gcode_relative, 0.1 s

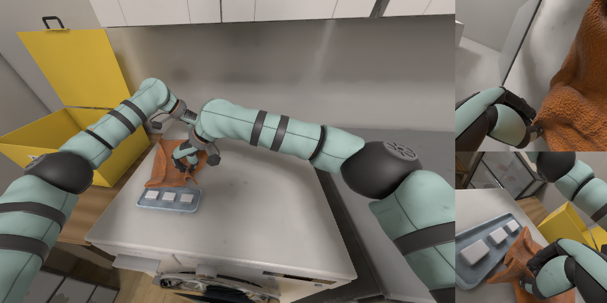R 531 165 137, 7 1 -100, 1 100 1, 3, tips 13 34 103, 17 49 105, 4 49 104. L 711 171 136, 30 -1 -95, 1 100 -1, 2, tips 14 -34 103, 18 -49 105, 3 -48 104. Base. Head 6 24. Camera 246 11 470, 74 10 -66, 10 -99 -3

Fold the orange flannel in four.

T1 G91 G1 X-0.1 Y-2.8 Z7.1 A-0.5 B0.0 C0.0 S0.4
T2 G91 G1 X-0.1 Y-2.8 Z7.0 A0.3 B-0.6 C0.0 S0.0
T2 M100 (thumb) -0.2 -1.0 -0.6
